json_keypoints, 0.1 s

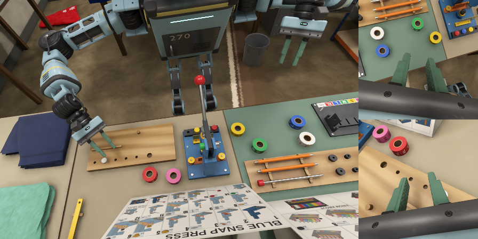R 582 -385 93, 58 48 -65, 64 -77 0, 34. L 448 274 282, 46 -24 -85, -46 -89 0, 28. Base. Camera 900 -88 734, -54 -2 -84, 10 99 -9
{"right": {"points": [512.2, -443.2, 171.1, 564.9, -364.3, 92.9, 599.4, -406.2, 92.6]}, "left": {"points": [391.8, 303.1, 384.5, 436.3, 252.4, 282.4, 458.7, 295.2, 282.3]}, "base": [0.0, 0.0, 0.000]}

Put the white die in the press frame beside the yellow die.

{"right": {"points": [520.9, -479.8, 161.4, 573.7, -401.3, 82.8, 608.1, -443.3, 82.7]}, "left": {"points": [392.0, 303.2, 384.5, 436.4, 252.6, 282.3, 458.8, 295.3, 282.3]}}
